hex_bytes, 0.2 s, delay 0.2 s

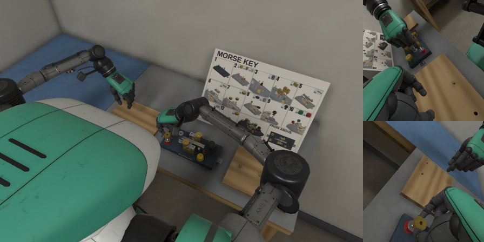R -48 781 590, 0 100 0, -87 0 50, 10, tips 15 29 124, 15 64 125, 6 45 63, -10 42 56, -22 42 50. L -224 756 721, 0 100 0, -87 0 50, 15, tips 15 -25 124, 15 -68 126, 6 -43 74, -10 -40 66, -21 -39 59. Base. Camera 849, 0 77 64, 100 -1 0

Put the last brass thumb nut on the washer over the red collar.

7FD7FD819800800800FFF800800800800800800800800800800800800800800800800800800800800800D7A800800800800800800800800800800800800800800800800800800
